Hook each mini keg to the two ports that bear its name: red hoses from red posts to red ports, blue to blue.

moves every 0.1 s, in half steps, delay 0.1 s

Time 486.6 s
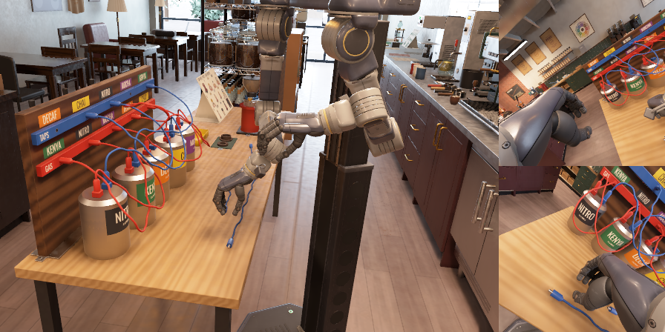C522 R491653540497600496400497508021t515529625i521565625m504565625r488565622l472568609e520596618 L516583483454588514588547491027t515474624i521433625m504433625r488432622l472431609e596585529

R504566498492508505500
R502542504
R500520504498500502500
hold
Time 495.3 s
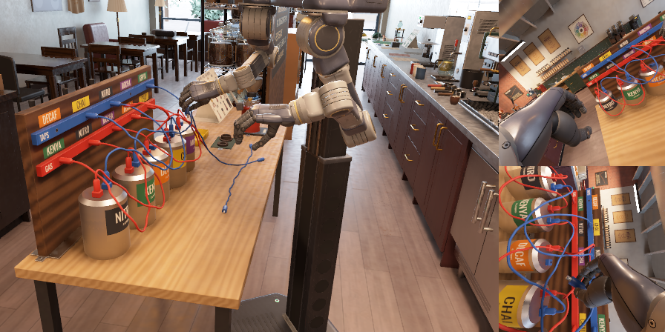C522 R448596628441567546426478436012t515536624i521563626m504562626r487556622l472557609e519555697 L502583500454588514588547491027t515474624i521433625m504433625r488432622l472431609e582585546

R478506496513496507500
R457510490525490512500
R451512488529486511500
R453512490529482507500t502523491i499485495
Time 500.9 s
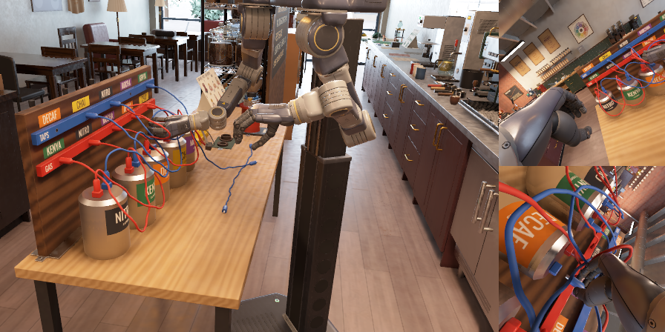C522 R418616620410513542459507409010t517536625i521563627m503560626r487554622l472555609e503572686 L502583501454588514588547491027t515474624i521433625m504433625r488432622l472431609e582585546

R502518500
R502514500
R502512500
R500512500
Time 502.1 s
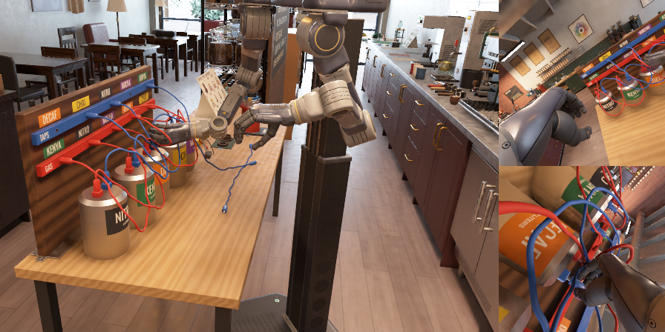C522 R418622619409508542459505409010t516536625i521563627m502560626r487554622l472555609e502575683 L502583501454588514588547491027t515474624i521433625m504433625r488432622l472431609e582585546

hold
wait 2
Rt504536482i498476490m502488495
R500510500t506547471i498469486m503485493
R500520502496500500500t507548469i500468485m503484492
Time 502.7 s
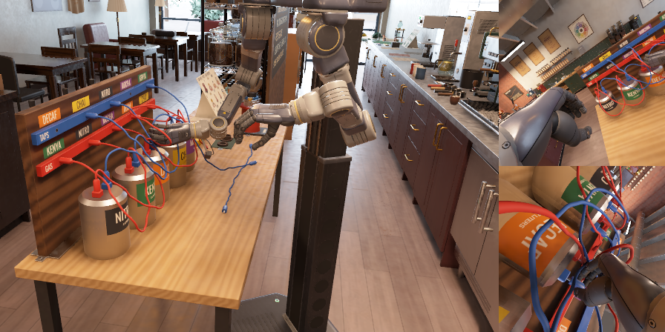C522 R418622619409508542459505409010t516536625i520563627m502560626r487554622l472555609e502575683 L502583501454588514588547491027t515474624i521433625m504433625r488432622l472431609e582585546

R500530502488500503500
R502540502486500503500i499468485r501497499l500499500
R502544502488500503500
R502540502494498499500t509547469r502490495
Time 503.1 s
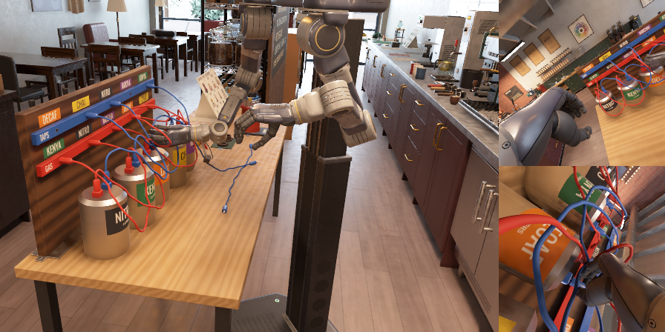C522 R418624619409507542458495409010t513537624i520563627m503562627r487556623l472555609e501576681 L503582501454588514588547491027t515474624i521433625m504433625r488432622l472431609e582585546

hold
R500532502
hold
hold
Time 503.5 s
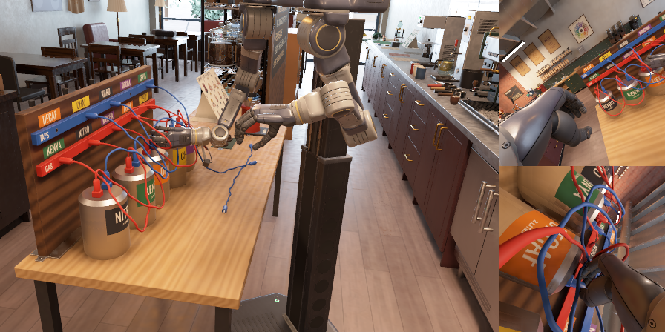C522 R418625619409506541458490410010t512537624i521562627m503562627r487556623l472554609e500577680 L503583501454588514588547491027t515474624i521433625m504433625r488432622l472431609e582585546

R500522502503500494500
R502514502504500496500
R502506502502500498500
R502500500502500500500t509547471i498469486m501482492r501491496
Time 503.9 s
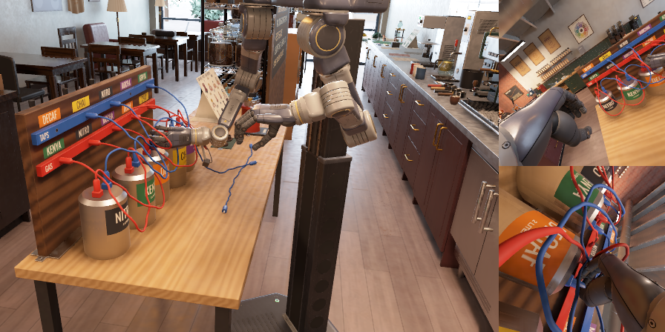C522 R418625619409506541458490410010t512537624i521562627m503562627r487556623l472554609e500577681 L503583501454588514588547491027t515474624i521433625m504433625r488432622l472431609e582585546

R502500500502500500500t507536481i498477490m501487494r501496497l500504500
Rt503511495i499493496m501498497r501505499l501508500
Rt502492500i500504499m501505499r501509499l500513500
Rt501489500i500505499m501506499r500510499
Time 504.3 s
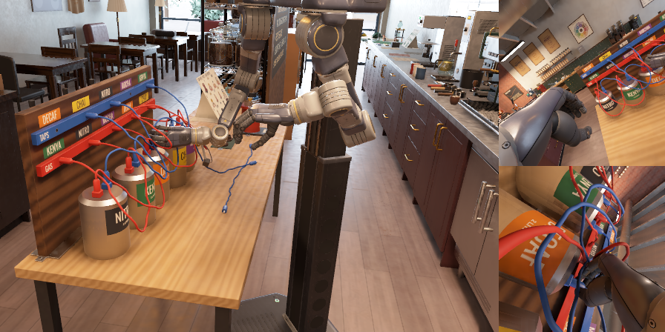C522 R418624620409506541458489410011t514537624i521563626m503562626r487558622l472558609e500577681 L502582501454588514588547491027t515474624i521433625m504433625r488432622l472431609e582585546

Rt501488500i500504499r500508500l500508500
R500502500t500493500i500503499m502505500r500504500
Rt500499500i500502500r500501500
R504502498m502503500
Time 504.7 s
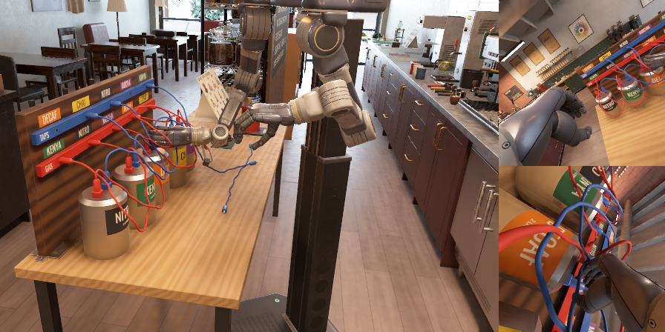C522 R418624620409506541458489410027t515525624i521567625m503567625r488568621l472569609e500577681 L502582501454588514588547491027t515474624i521433625m504433625r488432622l472431609e582585546

R527496486
R550488475498500496500
R558466473487508485500i500499500m502501501
R552444473477516472500m501501501e529494509
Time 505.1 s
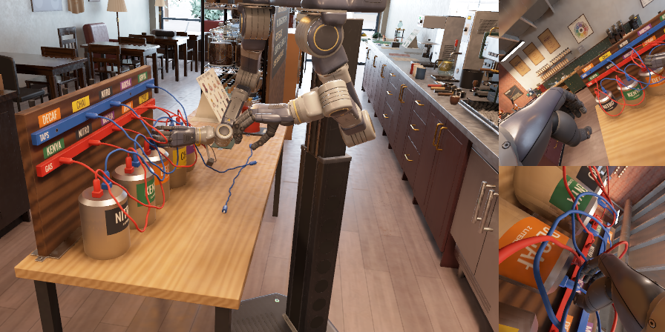C522 R423623617409508541458489410028t515526624i521569625m505568625r487568621l473570609e502577681 L502583501454588514588547491027t515474624i521433625m504433625r488432622l472431609e582585546

R538438478473522464500
R525440486470524463500m499499500
R519444490470524461500
R515448493472524460500m499498499
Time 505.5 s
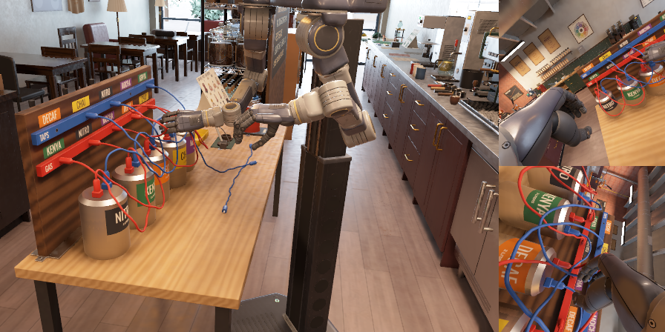C522 R433612613422539550441484421027t515526624i521567625m505569626r487568621l473570609e510577681 L502582501454588514588547491027t515474624i521433625m504433625r488432622l472431609e582585546

R514454495472524460500e518530460
R512460499474524460500m499499500e511534449
R511468505476520458500e512538437
R509474509476518458500e513542424
